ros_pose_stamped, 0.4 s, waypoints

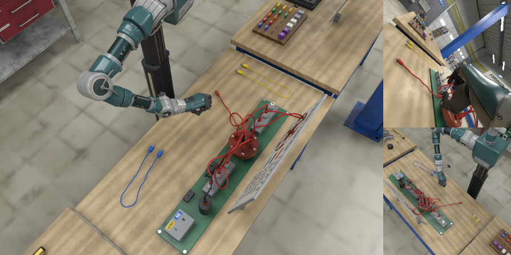R 307 -196 960, 46 29 -84, 38 79 48, 11, tips 18 28 107, 17 66 108, 7 43 75, -10 40 66, -21 39 60. Base. Camera 720 -949 2181, -29 44 -85, 87 49 -5
pose: {position: {x: 0.3065, y: -0.1957, z: 0.9599}, orientation: {x: 0.251, y: 0.925, z: 0.207, w: 0.194}}
gripper: {position: 0.0114}
thumb: {thumb_x: 0.0176, thumb_y: 0.0283, thumb_z: 0.1065}
index: {index_x: 0.0173, index_y: 0.0663, index_z: 0.1076}
middle: {middle_x: 0.0066, middle_y: 0.0432, middle_z: 0.0745}
ring: {ring_x: -0.0097, ring_y: 0.0401, ring_z: 0.0660}
little: {little_x: -0.0213, little_y: 0.0390, little_z: 0.0598}
base: {forward: 0.0000, left: 0.0000, turn_left: 0.000}

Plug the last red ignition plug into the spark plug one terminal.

pose: {position: {x: 0.2634, y: -0.1180, z: 0.9574}, orientation: {x: 0.280, y: 0.943, z: 0.179, w: -0.026}}
gripper: {position: 0.0118}
index: {index_x: 0.0175, index_y: 0.0661, index_z: 0.1074}
middle: {middle_x: 0.0066, middle_y: 0.0433, middle_z: 0.0747}
ring: {ring_x: -0.0098, ring_y: 0.0401, ring_z: 0.0656}
little: {little_x: -0.0207, little_y: 0.0391, little_z: 0.0593}
base: {forward: 0.0000, left: 0.0001, turn_left: 0.000}
